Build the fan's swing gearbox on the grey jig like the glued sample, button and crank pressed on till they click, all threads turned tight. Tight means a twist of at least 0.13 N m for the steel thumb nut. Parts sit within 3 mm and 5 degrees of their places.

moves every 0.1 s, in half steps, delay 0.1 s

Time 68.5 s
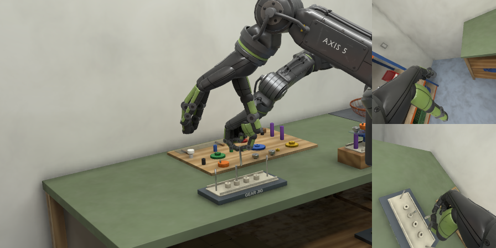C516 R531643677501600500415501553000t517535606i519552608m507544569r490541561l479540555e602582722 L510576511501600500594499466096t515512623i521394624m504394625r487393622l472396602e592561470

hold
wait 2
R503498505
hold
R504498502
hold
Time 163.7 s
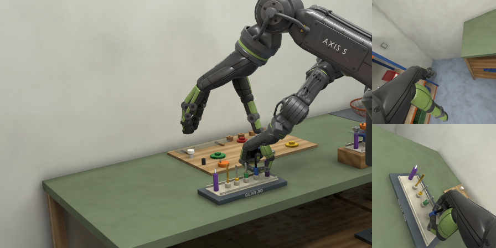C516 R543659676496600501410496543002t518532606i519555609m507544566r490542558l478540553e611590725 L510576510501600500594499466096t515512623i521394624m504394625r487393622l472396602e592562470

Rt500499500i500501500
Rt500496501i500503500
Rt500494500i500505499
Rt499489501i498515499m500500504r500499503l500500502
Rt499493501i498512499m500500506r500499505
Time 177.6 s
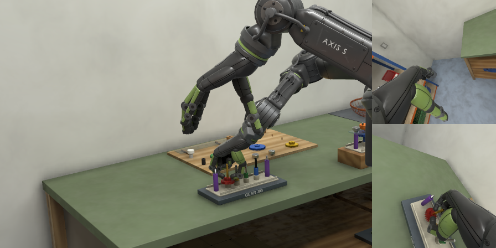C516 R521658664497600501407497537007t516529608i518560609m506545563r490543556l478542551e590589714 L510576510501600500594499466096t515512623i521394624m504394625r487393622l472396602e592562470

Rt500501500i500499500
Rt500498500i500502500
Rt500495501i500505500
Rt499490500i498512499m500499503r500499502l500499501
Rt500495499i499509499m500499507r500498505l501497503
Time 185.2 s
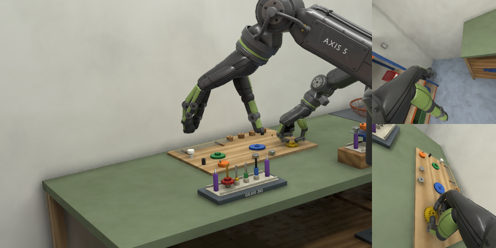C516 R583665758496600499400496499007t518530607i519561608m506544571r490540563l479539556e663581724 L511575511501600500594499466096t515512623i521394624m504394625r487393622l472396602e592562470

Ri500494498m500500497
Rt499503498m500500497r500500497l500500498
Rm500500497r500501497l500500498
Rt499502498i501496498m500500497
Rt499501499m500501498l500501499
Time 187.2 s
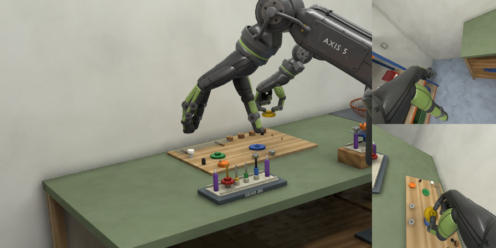C516 R558630736496600500401496511007t518530607i518561608m506544567r490542559l479541554e656579726 L511575511501600500594499466096t515512623i521394624m504394625r487393622l472396602e592562470

R434486414500512500500m500500499
R439492411499514498500m500500498r500500499l500500499e428486513 Le498500501
R443496406497514499500e424480509
R449496404498512501500t500503498i501494497r499501498e419486505
R453500400500512500500m500500498l500500499e411490500
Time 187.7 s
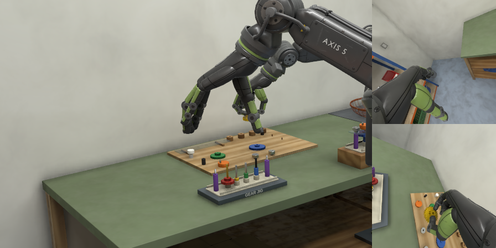C516 R540628710497600501403497523007t518530607i518561608m506544565r490542558l478541553e637576729 L511576511501600500594499466096t515512623i521394624m504394625r487393622l472396602e592562470

R458500399498512501500t500504498i501493497r500501498l500501499e411490495
R464498398498514501500l500501499e404492488
R469498395500514500500t500504497m500501499e401492483
R474500394500512500500i501494497l500500499e397488473
R481506399498512501500e402492466
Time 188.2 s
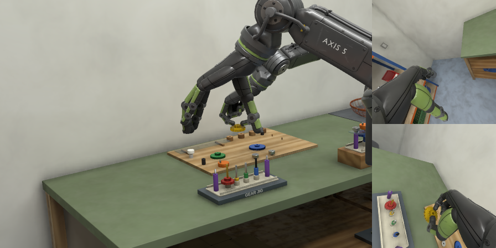C516 R530628684497600501406497534007t518530607i518561608m506545563r490543557l478542552e610573725 L510576511501600500594499466096t515512623i521394624m504394625r487393622l472396602e592562470

R488516411498510501500
R496528435499508498500
R499534468
R502528492t499503498i500495497
R503514501t499501498i500497498m500499501l501500501
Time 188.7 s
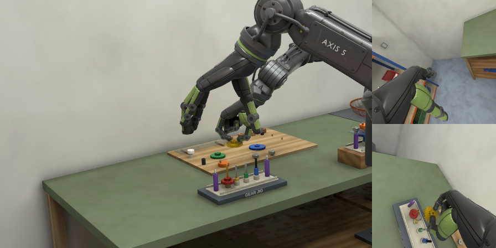C516 R527635667498600501408498540007t518531607i518561608m506545563r490543556l478542551e596576719 L510576510501600500594499466096t515512623i521394624m504394625r487393622l472396602e591562470

Rm500499502r500499502l501499502
R503498501i501496498m500499503
Rt500501499m500499503r500499503l501499502
hold
hold
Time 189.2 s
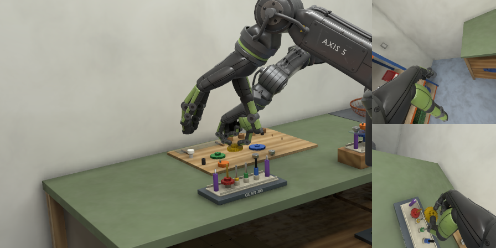C516 R527635667498600501408497540007t517530606i518561608m506544567r490542559l479541553e596576719 L510576510501600500594499466096t515512623i521394624m504394625r487393622l472396602e591562470

R505498504
R508498505
hold
hold
hold
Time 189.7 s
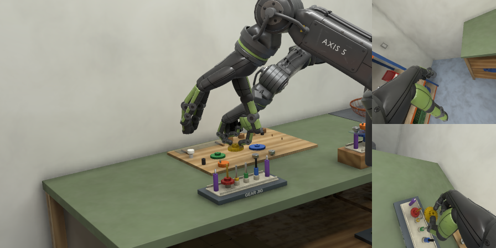C516 R528635667498600501408497540007t517530607i518561608m506544567r490542560l479540554e597576719 L510576511501600500594499466096t515512623i521394624m504394625r487393622l472396602e591562470

R501512502499502503500
R501524502
R501532502
R501532502498502501500
R503532501e496512498
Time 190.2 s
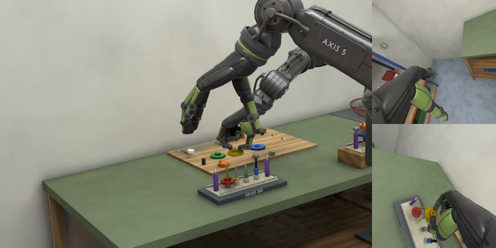C516 R528641667497600501409497541007t517530607i518561608m506544567r490542560l479540554e596580719 L510576510501600500594499466096t515512623i521394624m504394625r487393622l472396602e591562470

R503530501499500503500
R501526502
R504520502
R504510502
hold
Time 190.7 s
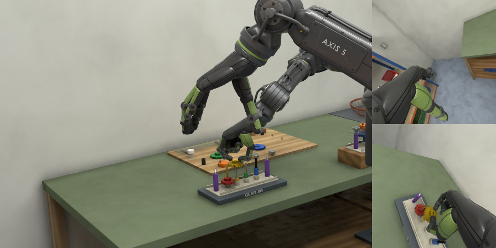C516 R528648667496600500409496541007t517530607i518561608m506544567r490542560l479540554e596583719 L510576510501600500594499466096t515512623i521394624m504394625r487393622l472396602e591562470

R501498502
hold
hold
R503508501500496500500
R504520502500494500500
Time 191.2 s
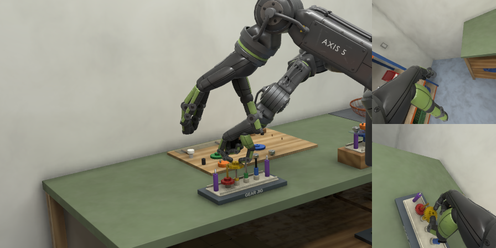C516 R528648667495600500409496541007t517530607i518561608m506544567r490542560l479540554e596584719 L510576510501600500594499466096t515512623i521394624m504394625r487393622l472396602e592562470

R505526504500496500500
R504526502
R503520501
R502514499
R500510500
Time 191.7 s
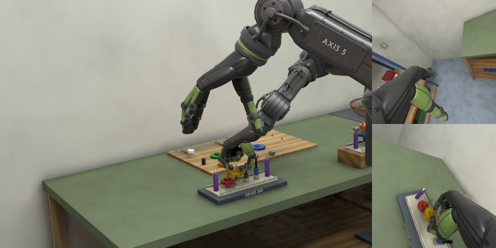C516 R528655668496600500408496539007t517530607i518561608m506544567r490542560l479540554e596587719 L510576510501600500594499466096t515512623i521394624m504394625r487393622l472396602e592562470

R501508502
R503504501
hold
hold
Ri500497499m500500501l500500501
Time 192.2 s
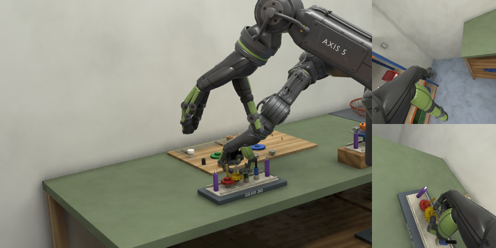C516 R528657667496600500408496539007t517530607i518561608m506544567r490542560l479540554e596588718 L510576510501600500594499466096t515512623i521394624m504394625r487393622l472396602e592562470

Rt500501500i500499500m500500501l500500501
Rt500499500i500501500m500500499l500500499
Rt500496500i500503500m500500499l500500499
R501498502t500494500i500506500
Ri499508499m500500504r500500502l500499502
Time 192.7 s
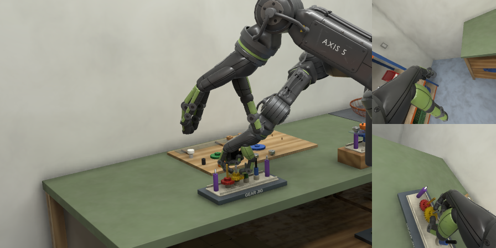C516 R528657667496600500408496539010t517528607i518563608m506544567r490542560l479540553e596588718 L510576510501600500594499466096t515512623i521394624m504394625r487393622l472396602e591562470

Rm500500505r500498503l501498503
Rm500500506r500498504l501498503
Rm500500504l501499503
Rr500500502l500500502
R503494501r500500502
